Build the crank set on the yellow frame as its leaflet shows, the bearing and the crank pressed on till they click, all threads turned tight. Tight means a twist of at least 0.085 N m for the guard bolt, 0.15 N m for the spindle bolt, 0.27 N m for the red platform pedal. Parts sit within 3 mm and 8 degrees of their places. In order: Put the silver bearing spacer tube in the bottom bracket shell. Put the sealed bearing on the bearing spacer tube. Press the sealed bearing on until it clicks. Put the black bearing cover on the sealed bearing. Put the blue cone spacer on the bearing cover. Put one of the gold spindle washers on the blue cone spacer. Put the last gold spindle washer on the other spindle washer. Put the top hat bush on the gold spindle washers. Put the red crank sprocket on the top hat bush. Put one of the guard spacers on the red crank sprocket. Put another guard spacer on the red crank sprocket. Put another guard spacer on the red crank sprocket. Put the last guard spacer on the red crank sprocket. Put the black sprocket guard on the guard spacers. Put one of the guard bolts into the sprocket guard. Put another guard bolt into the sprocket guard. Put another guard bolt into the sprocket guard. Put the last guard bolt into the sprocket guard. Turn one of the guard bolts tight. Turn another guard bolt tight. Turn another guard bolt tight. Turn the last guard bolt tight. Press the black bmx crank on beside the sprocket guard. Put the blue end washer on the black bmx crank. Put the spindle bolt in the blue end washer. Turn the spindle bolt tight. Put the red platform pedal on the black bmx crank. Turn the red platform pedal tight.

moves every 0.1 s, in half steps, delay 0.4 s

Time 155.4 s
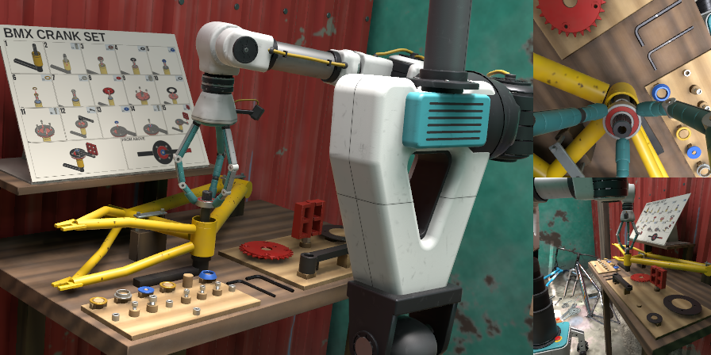C513 R481598621500600500475500403035t500476699i521511699m479513699e570534639

hold
hold
Rt500511497i484490494m515490495
Rt500504499i495497498m505497498
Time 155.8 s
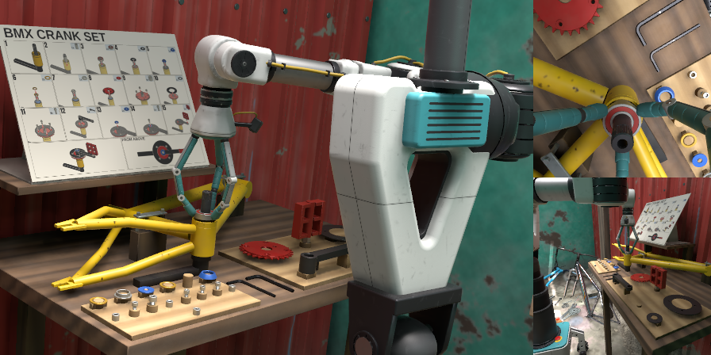C513 R481603621500600500475500403035t500476699i521512699m479512699e570537639

Rt500499500i501500500m499500500
Rt500499500i501500500m499501500
R500498496t500498500i501501500m499501500
Rt500498500i502501500m499501500
Rt500498500m498501500
Rt500498500i502501500
hold
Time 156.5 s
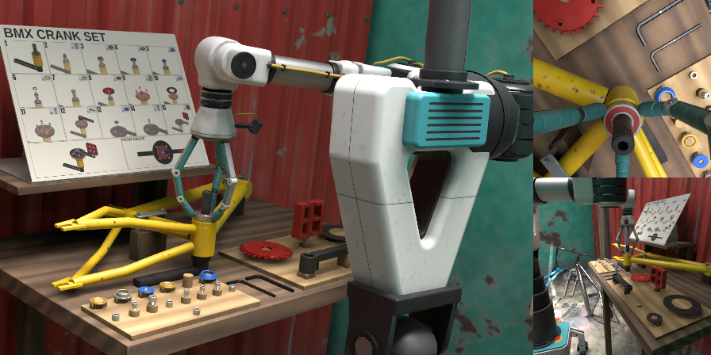C513 R481603621500600500475500403039t500474699i523513699m477514699e571537639

Rt500498500i501501500m499500500
hold
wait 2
Rt500501500i498499500m502499500
R500496498t500507500i493496500m507496500
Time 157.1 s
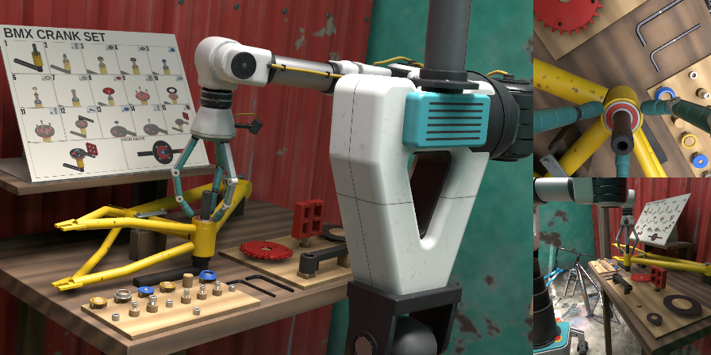C513 R481603621500600500475500403046t500470699i525515699m475515699e571537639

Rt500510500i491495500m509495500e500492500
Rt500500501i499499500m501499500
Rt500504499i493496498m507496498
Rt500502500i498499500m501499500
Rt500504501i498499501m502499501
Rt500499501i502501501m498501501
